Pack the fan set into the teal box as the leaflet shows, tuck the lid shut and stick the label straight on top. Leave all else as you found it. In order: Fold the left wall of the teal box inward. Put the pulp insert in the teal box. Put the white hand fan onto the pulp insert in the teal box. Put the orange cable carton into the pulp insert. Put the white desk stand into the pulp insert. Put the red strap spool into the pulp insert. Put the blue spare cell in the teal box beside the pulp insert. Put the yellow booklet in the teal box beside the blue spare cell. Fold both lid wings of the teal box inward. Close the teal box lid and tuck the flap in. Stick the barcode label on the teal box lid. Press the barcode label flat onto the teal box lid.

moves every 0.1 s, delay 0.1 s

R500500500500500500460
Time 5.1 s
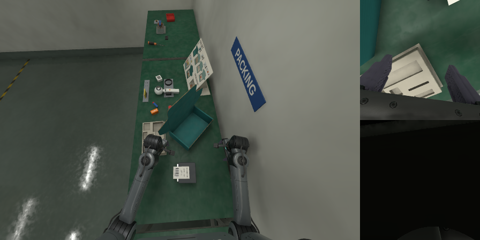C564 R570698290497600503513503401094e561652199 L472693289505600501444504417094e443652203

R498499503500499500460 L496499500502501500500
R496496506501497499460 L490498501505501501500
R491492513502494498500 L477496502511502502500
R486488522503490498500 L463493502518505502500
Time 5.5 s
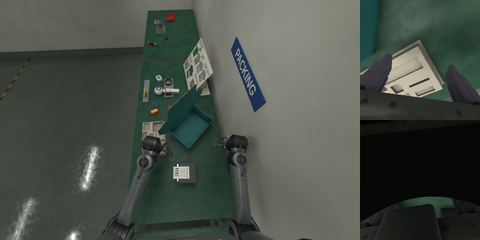C564 R568696292498600503516504401090e561652200 L469692289504600507443508418094e441652201

R479484531503486497460 L451490503524507505500
R475480537504482496469 L443487503527509508500
R472478541506478496500 L439486502525511511500
R471479541507476496500 L438486499521511515500
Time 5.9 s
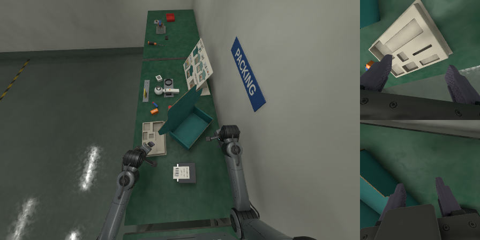C564 R559689307501600509539508408052e565652211 L446687291499591542432530433094e429649183

R471481541508475497500 L438486498516512519500e433470475
R470483539509474497500 L436486498509512522500e432467487
R472486535509474497500 L441488498503510522500e447470495
R476489531510475498500 L449490498500508519500e462475497
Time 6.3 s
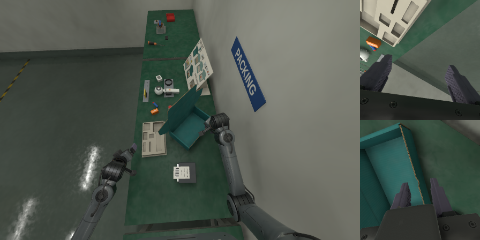C564 R546681324501598522572515432038e564651225 L419681290483578560414518453094e404637170

R480492525510477498500 L461492499499506514500
R483496517509480499500 L474495499499504509500
R489498512507486499500 L487498500500502505500
R494499507505491499500 L495499500
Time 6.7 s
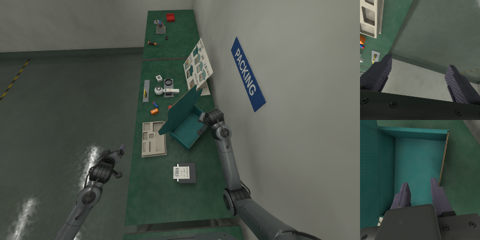C564 R537678334494594534590520462038e560650230 L404678289474574562408501461094e392629169

R497499503 L499500500
hold
R500500500500500501500
hold
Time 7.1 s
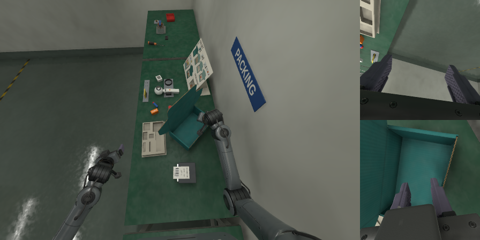C564 R536677335493593537592520468038e560650230 L403678289474574562408500461094e391628169

R500501500500500500500
hold
hold
B500503497
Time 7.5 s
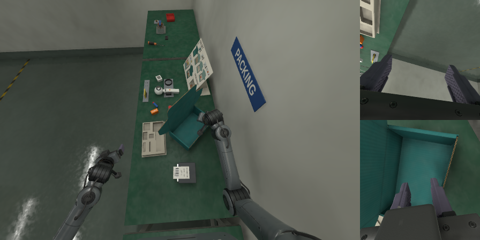C564 R536678336492593537592521468038e560650230 L403678289474574562408500461094e391628169

B501513489
B502525479
B503537469
B504546461
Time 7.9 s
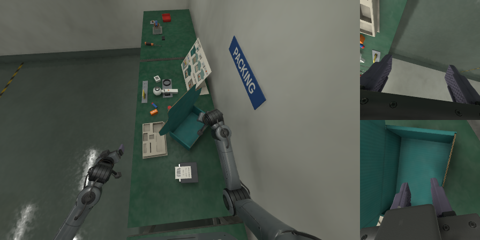C564 R536678336492593537592521468038e561650231 L403678289474574562408500460094e393628168

B505554455
B506559450
B507562447
B507562447
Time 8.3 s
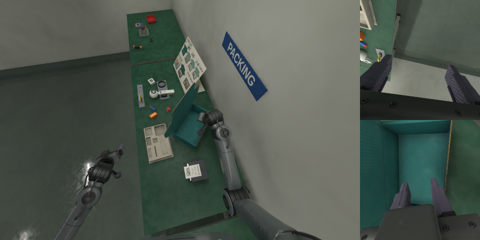C564 R536678335492593537592521468038e563650231 L403678289473574562408500460094e395628167

B507559449
B506554453
B504547460
B503538468
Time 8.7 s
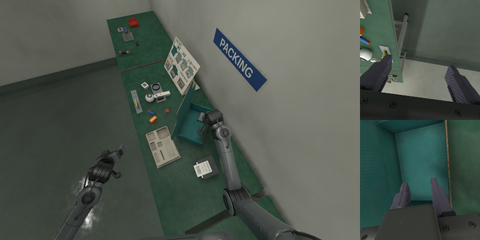C564 R536678336492592537592521468038e562650231 L403678289473574562408500460094e394628168

B502528476
B501516486
B502506494
B509504492
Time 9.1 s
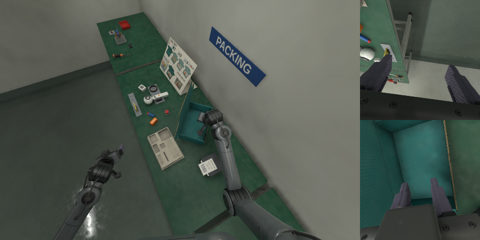C564 R536678336492592537592521468038e560650230 L403678289473574562408500461094e391628169

B519510481
B531517469
B540523459
B547527452
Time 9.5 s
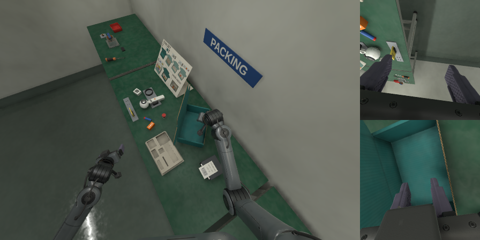C564 R536678335492593537592521468038e561650229 L403678289474574562408500461094e393628165

R500499501 B551529448
B553530446
B552529447
B549527450
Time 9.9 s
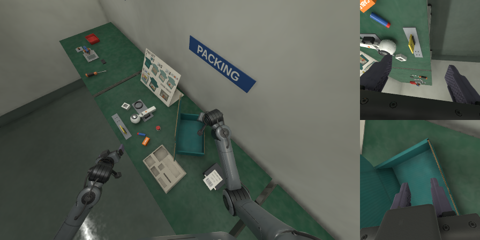C564 R536677336492592537592521468038e561650229 L403678289473574562408500461094e394628164

B543524456
B534519465
B524514475
B513508486
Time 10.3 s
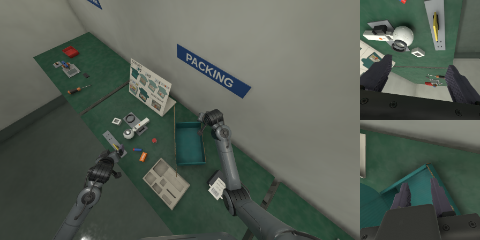C564 R536677336492592537592521468038e560650229 L403678290473574562408500460094e392628167

hold
hold
hold
hold
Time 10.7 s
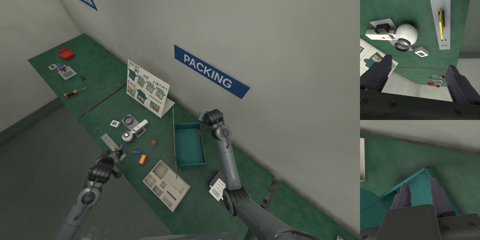C564 R536678335492593537592520468038e560650230 L403678289474574562408500461094e391628169

hold
hold
R500501499502498499500
R499502498505496498500
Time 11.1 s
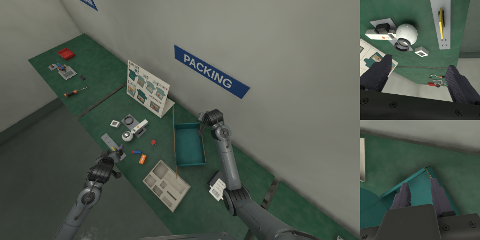C564 R536678336492592538593520468038e560650230 L403678289474574562408500461094e391628169

R498503497510492496500
R496504495515489494500
R496506492518485491500
R495506489519482489500
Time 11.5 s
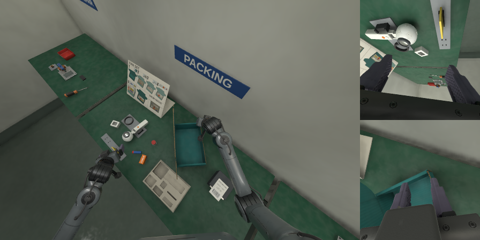C564 R535679334493585552597517485038e572650225 L403678289474574562408500461094e391628169

R494506485519480488500
R494507480518480487500e561471510
R496508475515479486500e543474507
R496507472513479485500
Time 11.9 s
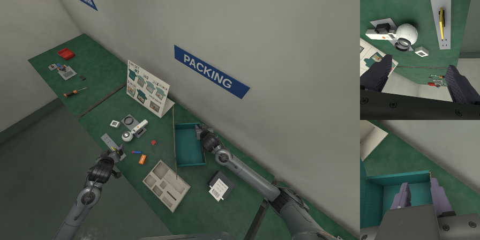C564 R532682326490569572598497517038e604640227 L403678289474574562408500461094e391628169

R497506470510478484500
R498506465507477483500
R499505462504476484500
R499505460501475485500
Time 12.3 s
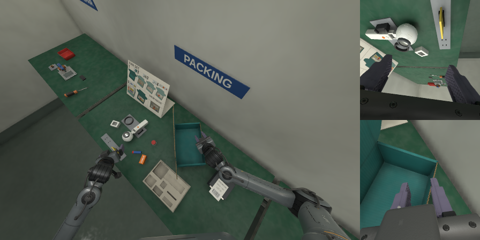C564 R531685311480563575583469547038e616632227 L403678289474574562408500461094e391628169

R499505459499474486500
R499505457496473488500
R500504456493472491500e527466505
R500503457491472493500
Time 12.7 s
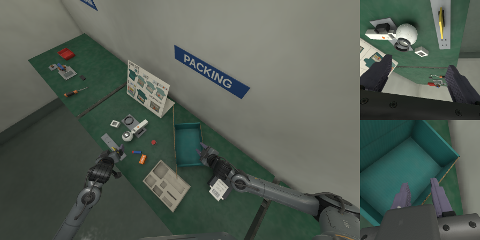C564 R531687292465570562549458576038e627621225 L403678289474574562408500461094e391628169

R499503458489473496500
R498503458488473498500
R497503465487477499500
R495503473487482500500
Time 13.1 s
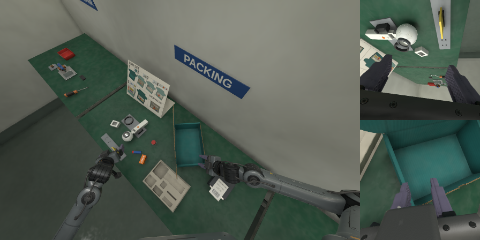C564 R530688274450580532511469595038e635609228 L403678289474574562408500461094e391628169

R493503484490488500500
R493503493493493499500
R496502499496497499500
hold
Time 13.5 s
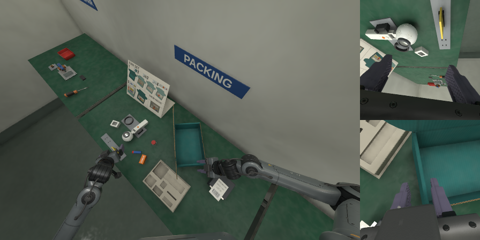C564 R528689267446583513496482598038e634609233 L403678289474574562408500461094e391628169

R500500500
hold
R499500500
R495502501498500499500
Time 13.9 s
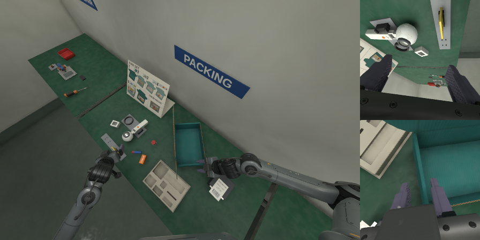C564 R528689268446584512496483598038e633609234 L403678289474574562408500461094e391628169

R490505502496500497500
R481508504494500495500
R475512504492500493500
R475515505492500493500
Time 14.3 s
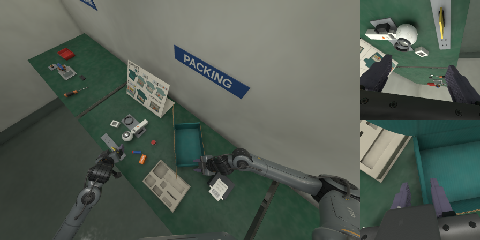C564 R522692269451587506495490599038e628615239 L403678289474574562408500460094e391628169

R479516504493500494500
R485517501495500496500
R490518500
R495519500499500500500
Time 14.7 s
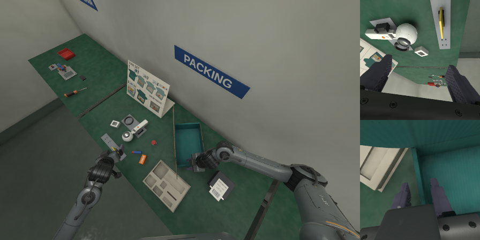C564 R513700270458591498494500600038e614624248 L403678289473574562408500460094e391628169

R497519500
R496519500
R495518499e493505501
R497515499
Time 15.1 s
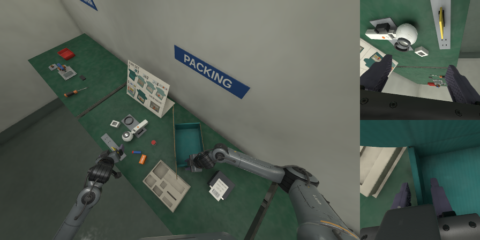C564 R511708270458591497494500600038e610627248 L403678289474574562408500461094e391628169

R498511501
R499507499
hold
hold
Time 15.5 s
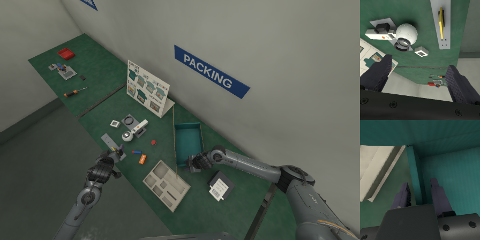C564 R510712269457590497494500600038e608628248 L403678289474574562408500461094e391628169

R500500501500500500494
hold
hold
hold
R500500500500500500494
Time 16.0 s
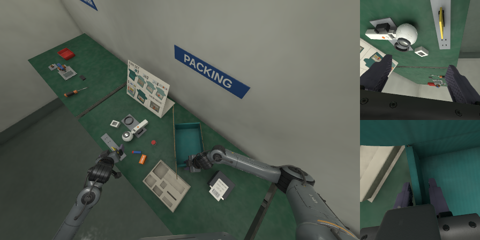C564 R510712270457590497494500600032e608629248 L403678289474574562408500461094e391628169

hold
R500500500500500500494
hold
R500500500500500500494
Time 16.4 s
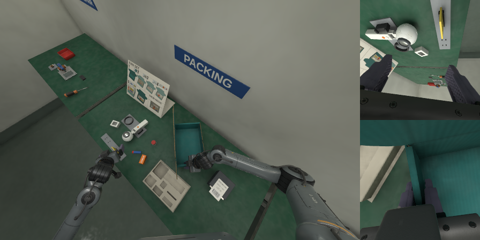C564 R510712270457590497494500600020e608629248 L403678289474574562408500461094e391628169

hold
R500500500500500499495
hold
R501500500500500500500
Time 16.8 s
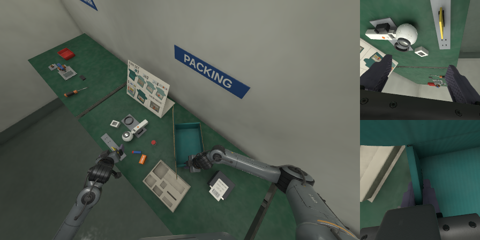C564 R510712270458591497494500600014e608629248 L403678289474574562408500461094e391628169

hold
R500500500500500500504
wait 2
R500494500
R500488500
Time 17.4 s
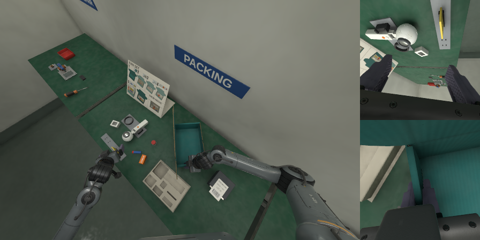C564 R510712270458591497494500600013e608629248 L403678289474574562408500461094e391628169

R500482501
R500478501
R500477501
R499477501
